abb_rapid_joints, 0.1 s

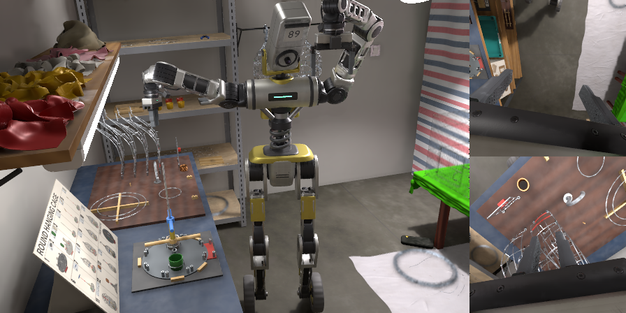R joints 131 48 64 107 -111 -85 -57, -39 -572 253, 15 1 -99, 97 -21 14, 26. L joints 159 20 -127 75 -30 105 -139, 379 136 531, 0 0 -100, 0 100 0, 110. Torso joints 484. Base. Camera 1695 -151 791, -92 -3 -38, -1 100 -6
T_ROB_R: MoveAbsJ [130.6,47.6,63.9,107.5,-111.0,-85.1,-56.9], vmax, fine, tool0;
T_ROB_R: g_MoveTo 26.4;
T_ROB_L: MoveAbsJ [158.5,19.7,-127.4,74.6,-29.8,105.0,-139.1], vmax, fine, tool0;
T_ROB_L: g_MoveTo 110.0;
Set_torso [483.5];
Set_base [0.0,0.0,0.0];

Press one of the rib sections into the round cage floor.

T_ROB_R: MoveAbsJ [135.2,54.4,57.2,103.6,-108.1,-81.6,-74.7], vmax, fine, tool0;
Set_base [-0.1,0.0,0.0];
